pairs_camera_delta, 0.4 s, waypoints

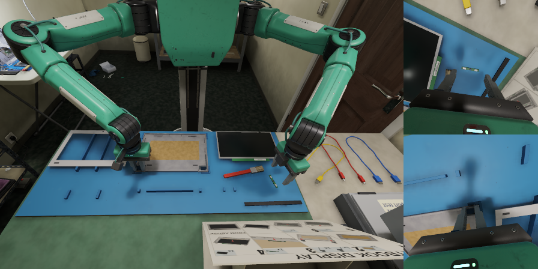R -240 124 692, -5 68 73, -100 -1 -6, 19. L 290 141 666, -5 68 73, 27 71 -65, 68. Base. Camera 640, 5 -69 -72

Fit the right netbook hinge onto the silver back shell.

R: position x=+0 y=+1 z=+2 rotation rx=+0.1 ry=+0.0 rz=+0.0 grip=-19 | L: position x=+0 y=+0 z=+0 rotation rx=+0.0 ry=+0.0 rz=+0.0 | base forward=+0 left=+0 turn_left=+0.0
